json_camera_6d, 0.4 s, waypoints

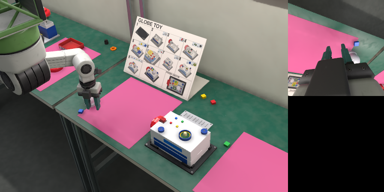R -226 45 1529, 8 77 64, -97 -8 22, 34. Base. Camera 1068, -8 -77 -64
{"arm": {"position": [-0.226, 0.045, 1.529], "rotation": [-0.222, 0.636, -0.739, -0.972, -0.080, 0.223], "gripper": 0.034}, "base": [0.000, 0.000, 0.000]}

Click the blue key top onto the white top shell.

{"arm": {"position": [-0.297, 0.047, 1.588], "rotation": [-0.274, 0.637, -0.720, -0.958, -0.115, 0.264], "gripper": 0.034}, "base": [0.000, 0.000, 0.000]}
